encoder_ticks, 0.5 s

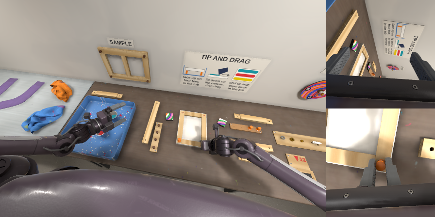R joints 21 52 -62 105 -33 -43 -94, 423 -171 43, 37 13 -92, 26 -96 -3, 17. L joints 52 85 -117 109 41 15 154, 444 288 203, 79 -55 -26, 21 -15 97, 110. Torso joints 906. Base. Camera 124 15 766, 56 11 -82, 19 -98 0
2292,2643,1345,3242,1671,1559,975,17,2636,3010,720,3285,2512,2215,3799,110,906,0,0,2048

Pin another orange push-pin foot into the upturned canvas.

2290,2626,1330,3205,1702,1572,948,0,2638,3007,722,3282,2508,2213,3802,110,905,0,0,2048
